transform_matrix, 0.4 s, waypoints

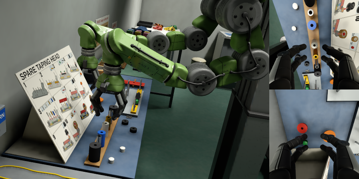R 609 -55 69, -2 0 -100, -100 -1 2, 36, tips 18 -26 147, 18 26 146, -18 26 146, -18 -26 146. L 446 239 99, 0 0 -100, 99 -14 0, 43, tips 18 30 147, 18 -29 146, -18 -29 147, -18 30 147. Base. Camera 303 1093 525, 7 -93 -35, -98 -12 13
right matrix: 0.014 -1.000 -0.018 0.609 -1.000 -0.014 0.000 -0.055 -0.001 0.018 -1.000 0.069; gripper: 0.036; thumb: 0.018 -0.026 0.147; index: 0.018 0.026 0.146; middle: -0.018 0.026 0.146; ring: -0.018 -0.026 0.146
left matrix: 0.135 0.991 -0.001 0.446 0.991 -0.135 -0.003 0.239 -0.003 -0.001 -1.000 0.099; gripper: 0.043; thumb: 0.018 0.030 0.147; index: 0.018 -0.029 0.146; middle: -0.018 -0.029 0.147; ring: -0.018 0.030 0.147
base: 0.000 0.000 0.000

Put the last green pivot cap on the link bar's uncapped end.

right matrix: 0.001 -1.000 -0.001 0.646 -1.000 -0.001 0.004 -0.037 -0.004 0.001 -1.000 0.037; gripper: 0.035; thumb: 0.018 -0.025 0.147; index: 0.018 0.025 0.146
left matrix: 0.136 0.991 -0.003 0.447 0.991 -0.136 -0.004 0.239 -0.005 -0.003 -1.000 0.098; middle: -0.018 -0.029 0.146; ring: -0.018 0.029 0.147
